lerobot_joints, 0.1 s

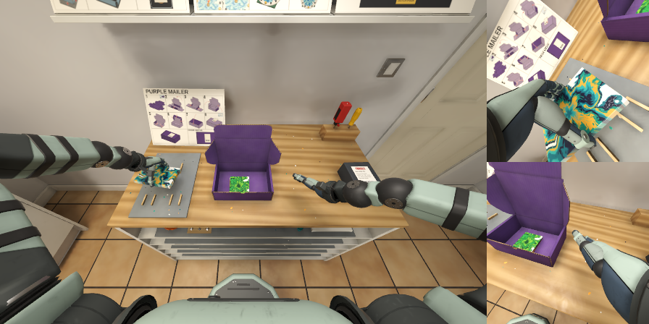R joints 135 70 28 132 24 8 -16, 417 -182 996, -11 66 -74, 96 -10 -24, 23, tips 47 87 62, 22 120 81, 4 126 89, -15 121 82. L joints 135 38 2 100 7 -6 -45, 526 349 963, -13 1 -99, -97 18 13, 81, tips 14 15 101, 18 -94 102, 3 -93 104, -10 -92 101. Torso joints 793. Base. Head 0 50. Camera 132 0 1521, 64 0 -77, 0 -100 0
{"right_j1.pos": 134.7, "right_j2.pos": 70.2, "right_j3.pos": 27.9, "right_j4.pos": 131.8, "right_j5.pos": 24.3, "right_j6.pos": 8.3, "right_j7.pos": -16.2, "right_grip.pos": 29, "right_thumb_x.pos": 47.0, "right_thumb_y.pos": 87.4, "right_thumb_z.pos": 62.1, "right_index_x.pos": 22.5, "right_index_y.pos": 120.3, "right_index_z.pos": 81.2, "right_middle_x.pos": 3.9, "right_middle_y.pos": 126.4, "right_middle_z.pos": 88.9, "right_ring_x.pos": -15.0, "right_ring_y.pos": 121.5, "right_ring_z.pos": 82.1, "left_j1.pos": 135.1, "left_j2.pos": 37.8, "left_j3.pos": 2.4, "left_j4.pos": 100.0, "left_j5.pos": 7.3, "left_j6.pos": -5.9, "left_j7.pos": -45.3, "left_grip.pos": 100, "left_thumb_x.pos": 13.7, "left_thumb_y.pos": 15.2, "left_thumb_z.pos": 100.8, "left_index_x.pos": 17.6, "left_index_y.pos": -93.8, "left_index_z.pos": 101.9, "left_middle_x.pos": 3.3, "left_middle_y.pos": -92.6, "left_middle_z.pos": 104.2, "left_ring_x.pos": -10.5, "left_ring_y.pos": -92.2, "left_ring_z.pos": 101.0, "t1.pos": 792.6, "forward.pos": 0.0, "left.pos": 0.0, "turn_left.pos": 0.0, "pan.pos": 0.1, "tilt.pos": 50.1}

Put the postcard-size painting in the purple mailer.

{"right_j1.pos": 134.7, "right_j2.pos": 70.2, "right_j3.pos": 27.8, "right_j4.pos": 131.9, "right_j5.pos": 24.3, "right_j6.pos": 8.3, "right_j7.pos": -16.2, "right_grip.pos": 29, "right_thumb_x.pos": 47.0, "right_thumb_y.pos": 87.5, "right_thumb_z.pos": 62.1, "right_index_x.pos": 22.1, "right_index_y.pos": 120.1, "right_index_z.pos": 80.9, "right_middle_x.pos": 3.9, "right_middle_y.pos": 129.5, "right_middle_z.pos": 84.6, "right_ring_x.pos": -15.0, "right_ring_y.pos": 121.6, "right_ring_z.pos": 82.0, "left_j1.pos": 135.1, "left_j2.pos": 37.8, "left_j3.pos": 2.3, "left_j4.pos": 100.1, "left_j5.pos": 7.3, "left_j6.pos": -5.9, "left_j7.pos": -45.4, "left_grip.pos": 100, "left_thumb_x.pos": 10.7, "left_thumb_y.pos": 1.2, "left_thumb_z.pos": 103.8, "left_index_x.pos": 17.4, "left_index_y.pos": -82.5, "left_index_z.pos": 105.6, "left_middle_x.pos": 4.3, "left_middle_y.pos": -83.6, "left_middle_z.pos": 106.2, "left_ring_x.pos": -10.8, "left_ring_y.pos": -87.9, "left_ring_z.pos": 102.3, "t1.pos": 792.7, "forward.pos": 0.1, "left.pos": 0.0, "turn_left.pos": 0.0, "pan.pos": 0.3, "tilt.pos": 50.0}
